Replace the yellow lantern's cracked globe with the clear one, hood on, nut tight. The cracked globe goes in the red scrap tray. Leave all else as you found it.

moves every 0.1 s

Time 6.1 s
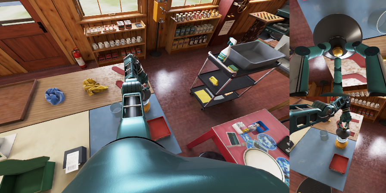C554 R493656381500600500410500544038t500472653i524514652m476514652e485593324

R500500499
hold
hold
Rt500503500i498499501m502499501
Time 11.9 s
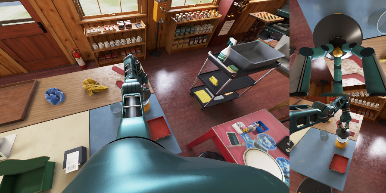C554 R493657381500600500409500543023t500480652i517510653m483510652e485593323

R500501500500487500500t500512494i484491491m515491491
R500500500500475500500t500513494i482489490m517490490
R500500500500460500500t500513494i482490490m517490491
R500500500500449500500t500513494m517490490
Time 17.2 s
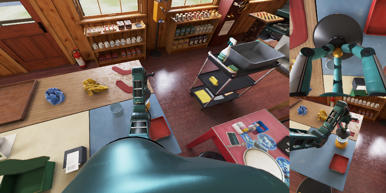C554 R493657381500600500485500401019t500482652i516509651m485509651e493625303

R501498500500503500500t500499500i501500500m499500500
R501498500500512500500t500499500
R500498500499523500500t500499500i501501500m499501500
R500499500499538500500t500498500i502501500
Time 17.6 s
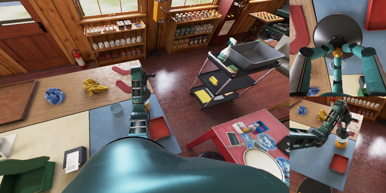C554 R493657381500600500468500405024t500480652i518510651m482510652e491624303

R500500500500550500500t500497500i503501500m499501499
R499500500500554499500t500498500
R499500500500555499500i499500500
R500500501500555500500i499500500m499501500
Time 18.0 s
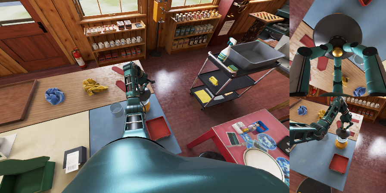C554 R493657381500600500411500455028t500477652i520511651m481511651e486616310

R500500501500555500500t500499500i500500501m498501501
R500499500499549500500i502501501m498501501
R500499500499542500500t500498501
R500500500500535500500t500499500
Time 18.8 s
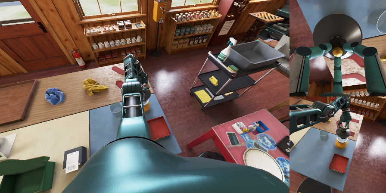C554 R493656381500600500410500544032t500475652i521512652m480512652e485593323

R500500500
hold
hold
Rt500503500i497498500m503499500
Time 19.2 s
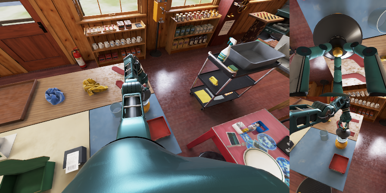C554 R493656381500600500410500544032t500475652i521512652m480512652e485593324

R500501500500499500500t500505500i496498500m504498500
Ri496498500m504498500
R500501500500497500500t500503499i496498499m504498499
R500501500500489500500t500511495i486492493m514492493
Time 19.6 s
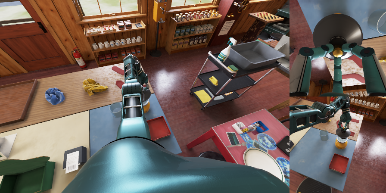C554 R493657381500600500409500542023t500480652i517510652m483510652e485594323

R500500500500478500500t500518491i477487486m522487486
R500500500500463500500t500518491i477487485m523487485
R500500500500451500500t500516492i478487486m521488487
R500499499500445500500i479488487m520489488
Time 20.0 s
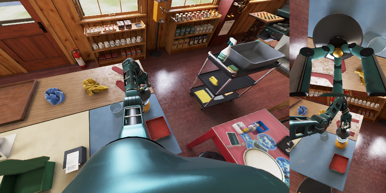C554 R493657381499600500402499481019t500482651i516509652m485508651e485609315

R500499499500445500500t500515493
R500500499501445500500t500514493m519489489
R500500499501444500500i480488488
R501500499500444500500
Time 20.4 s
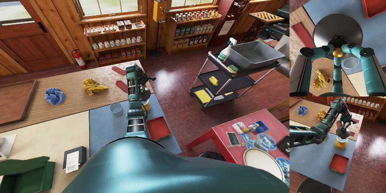C554 R493657381500600500439500421019t500482651i516509652m485509651e489621305

R501500500500448500500i481489488m518490489
R501499500501468500500
R501499500501489501500t500513494
hold
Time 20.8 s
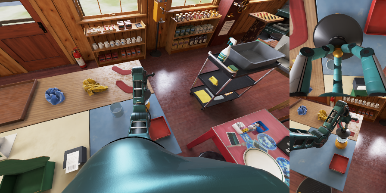C554 R493657381500600500485500401019t500482651i516509652m485509651e493625303

R501499500500500500500
hold
Rt500510495i485492492m514493492
Rt500503499i495497498m505497498
R501499500499502500500t500499500i501500500m499500500
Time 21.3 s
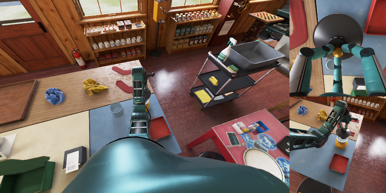C554 R493657381500600501485501401020t500482651i516509652m485509651e493625302

R501498500499511500500t500499500
R500498500500523500500t500499500i501501500m499501500
R500499500500538500500t500498499i502501499m499501499
R499500500500549500500t500497499i502501499m499501499
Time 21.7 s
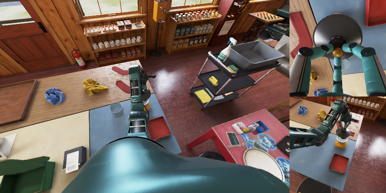C554 R493656381500600500453500412025t500479652i518510652m482510652e490623304

R499500500500554500500t500498500i502501500
R499500500500556500500m499501500
R499500501500556499500t500499501i502501501m498501501
R500500501499554499500t500499501
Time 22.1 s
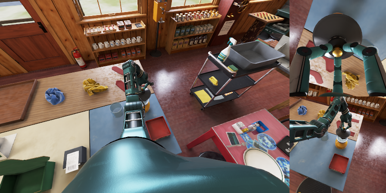C554 R493657381500600500403500475029t500477652i520511652m481511652e485613313

R500500500500548500500t500498501m498501501
R501499501500542500500
R500499500500535500500
R500499499500521500500
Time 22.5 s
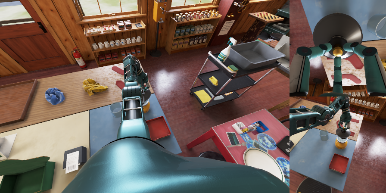C554 R493656381500600501408500538032t500475653i521512652m479512652e485596322

hold
R500500500
hold
hold
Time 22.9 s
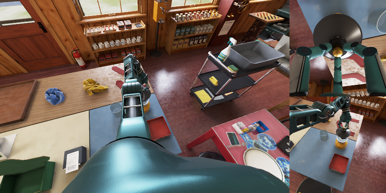C554 R493656381500600500410500544032t500475653i521512652m479512652e485593323

Rt500504500i498499500m503498500
Rt500505500i496498500m504497500
R500501500500499500500t500505500
R500502500500497500500t500501500i499499500
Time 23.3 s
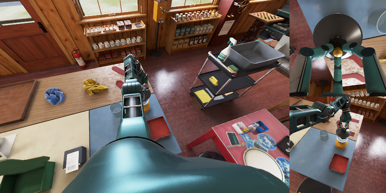C554 R493657381500600500410500543024t500480653i518510652m483510653e485594323

R500501500500489500500t500506497i493496496m507496496
R500501500500478500500t500510495i488493494m512493494
R500501500500463500500t500508496i491495495m509495495
R499500500500451500500t500510496i488493494m512493494
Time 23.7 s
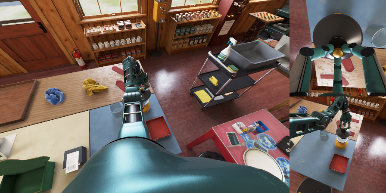C554 R493657381499600500401499511020t500481652i516509651m485509651e485604318

R499500500500446500500t500513494i485491492m515491492
R500500500500444500500t500515493i482489490m518490490
R500500499501444500500t500517492i480488488m520489488
R500500499501444500500t500518490i478487486m521488486
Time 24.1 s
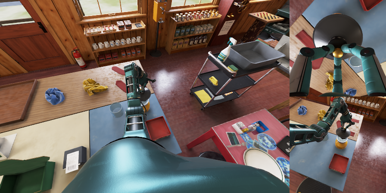C554 R493657381500600500432500427019t500482652i516509651m485509651e487619307

R500500499500445500500t500517491i479488487m521488487
R500499500500449500500i480488488m520488487
R500499500501468500500
R500499500501488500500
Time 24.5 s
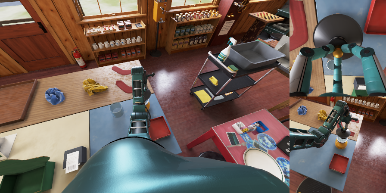C554 R493657381500600501484501401019t500482651i516509651m485509651e492624303

Rt500514493i483490490m517490490
hold
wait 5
R500498500t500507497i491495496m509495496
R500498500500503500500t500499500i499500500m501500500
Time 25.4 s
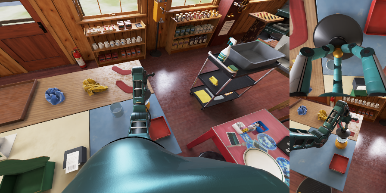C554 R493657381500600500485500401019t500482652i516509651m485509651e493624303

R500498500500512500500i501500500m499500500
R500498500500522500500t500499500i501501500m499501500
R500498500500537500500t500499499i501501499m499501499
R500500499499549500500t500497500i502501499m499501499
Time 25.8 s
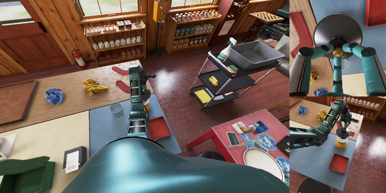C554 R493656381500600500453500412025t500480652i518510652m482510652e490623304

R499500500499554500500
R499500500500555500500
R500500501500556499500t500499500m498501500
R501500501500555499500t500498501i501501501m498501501
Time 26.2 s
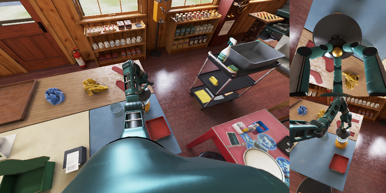C554 R493656381500600500403500475028t500477652i520511651m481511651e485612313

R500499500500549500500i502501501m498501501
R500500500500543500500m498501501
R500500500500535500500t500499500
R500499500500519500500
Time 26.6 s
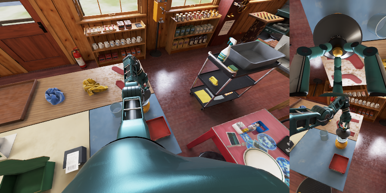C554 R493656381500600501408500539032t500476653i521512652m479512652e485596322

R500499500499506500500
R500500499
R500500500500500500500
hold
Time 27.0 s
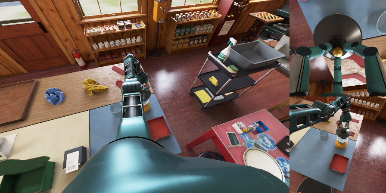C554 R493656381500600500410500544033t500475652i521512652m479512652e485593324

R500500500
hold
hold
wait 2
R500501500
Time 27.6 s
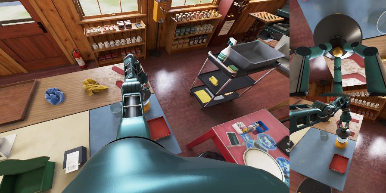C554 R493656381500600500410500544033t500475652i521512652m479512652e485593324

hold
hold
Rt500501500m501499500
R500500500t500505500i497498501m504498500
R500501500500499500500
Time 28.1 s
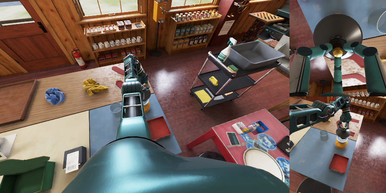C554 R493656381500600500410500544028t500478652i520512653m481511653e485593324

R500502500500497500500t500505500i496498500m504497500
R499501500500489500500t500503499i496498498m503498498
R499500500500478500500t500510496i487492494m513493494
R500500500500463500500t500511495i487492493m513492493
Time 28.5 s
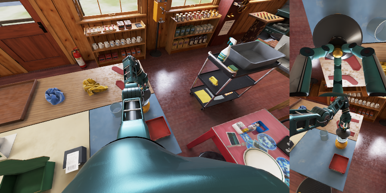C554 R493657381500600500402500520020t500481652i516509652m485509651e485599321

R500500500500451500500t500512495i487492494m513492494
R500500500501446500500i486492493m513492493
R500500500501445500500t500513494i485491492m515491492
R500500500500444500500t500514493i484491491m515491491
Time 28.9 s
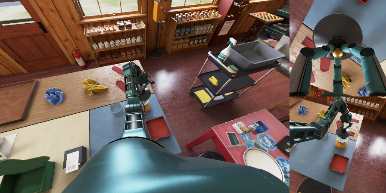C554 R493657381500600500418500443019t500482652i516509652m485509651e486617310

R500500500500444500500
R500500500500445500500t500513494i485491492m515491492
R500499500501449500500t500512494m514491492
R500499500501468500500
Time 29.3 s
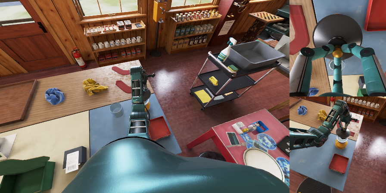C554 R493657381500600500480500402019t500482652i516509652m485509651e491624303

R500499500500488501500
R500499500500498501500
hold
Rt500509496i489493494m511493494
Rt500503498i496498498m504498498
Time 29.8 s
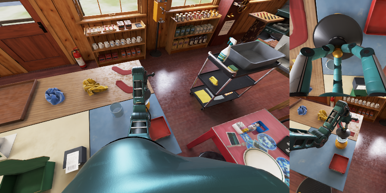C554 R493657381500600500485500401019t500482652i516509652m485509651e493625302

R500499500500502500500t500499500i501500500m499500500
R500498500500511500500t500499500
R500498500500523500500t500499500i501501500m499501500
R499499500499538500500t500498500i502501500m499501500
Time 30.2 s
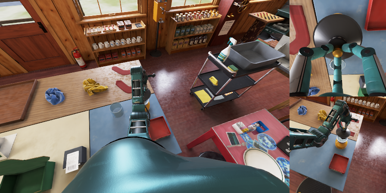C554 R493656381500600500468500405024t500480652i518510652m482510652e491624303

R499500500499549500500t500497500i503501500m498501500
R500500500500554499500i502501500
R500500500500556499500
R499500501500555500500t500499500m498501500
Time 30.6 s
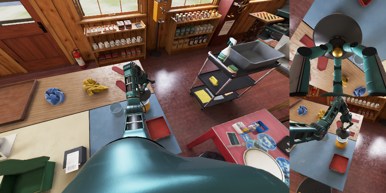C554 R493656381499600500411500455029t500477652i520511652m481511652e486616310

R500500501500555500500t500499500i501501500
R500500500499549499500
R500499500499543500500t500499500
R500499500500535500500
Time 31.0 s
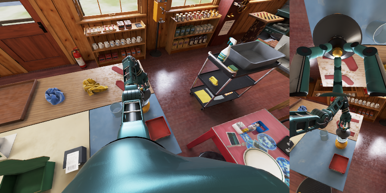C554 R493656381500600500402500520031t500476652i521512652m479512652e485600321

R501500500500520500500
hold
R500500499
hold
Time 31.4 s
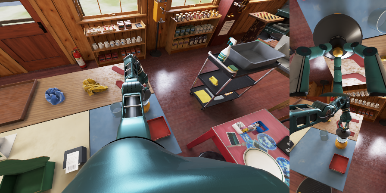C554 R493656381500600500410500544032t500476652i521512652m479512652e485593324

Rm499500500
Rt500503500i497499500m503498500
Rt500504500i497498500
Rt500504500i496498500m504498500
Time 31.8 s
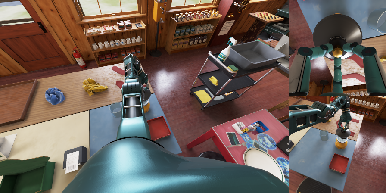C554 R493656381500600500410500544026t500479652i519511652m482511652e485593323

R500501500500499500500t500504500i496498500m503498500
R500501500500496500500t500505498i494496497m507496497
R500501500500487500500t500512494i485491491m516491491
R500501500500475500500t500513493i483490489m518490489
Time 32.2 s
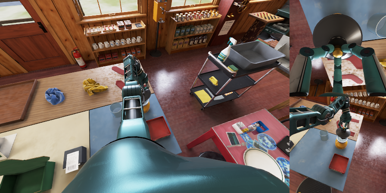C554 R493657381500600500405500530020t500482651i516509651m484509651e485597322

R500500500500460500500t500512494i484491491m516491491
R500500500501450500500t500513494i483490491m517490491
R500500499501445500500t500515492i480489488m520489488
R500500499500444500500t500518490i477487485m523487485
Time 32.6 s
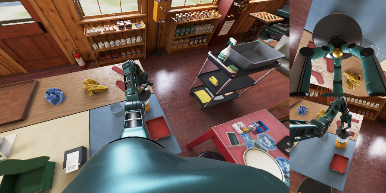C554 R493657381499600500409499458019t500482651i515509651m485509651e486614312

R500500500500444499500t500520489i476486483m525485483
R500500500500445500500i476486484
R500499500500445500500m524486484
R500499500501451500500
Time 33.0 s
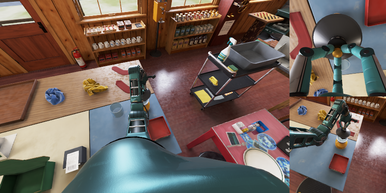C554 R493657381500600499469499405018t500482651i515509651m485509651e490623304

R500499501501472500500
hold
R500499501500499500500
hold
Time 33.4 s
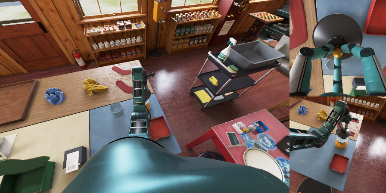C554 R493657381500600500485500401018t500482651i515509651m485509651e492624303

hold
Rt500513494i484491491m516491491
R500498500500503500500t500503498i496498498m504498498
R500498501500512500500t500499500i501500500m499500500
R500498501500523500500t500499500
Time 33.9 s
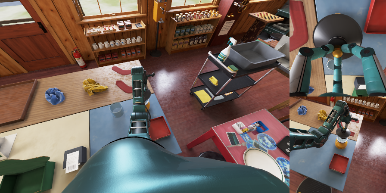C554 R493657381500600500478500402022t500481651i516509651m483510651e492624303

R500498500500538500500t500498500i501501500m499500500
R500500499499550500500t500498500i501501500m499501500
R499500500499555500500t500497499i501501499m498501499
R500500500500555499500
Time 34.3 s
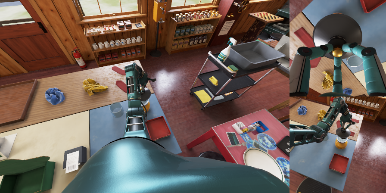C554 R493656381499600500422499438026t500478651i518510651m482510651e487619308

R500500500500556499500t500499500i502501500m498501500
R500500500499555499500t500499501i503502501m498501501
R500499500499549499500t500498501m497501501
R500499501500542500500t500498501i502501501m498501501
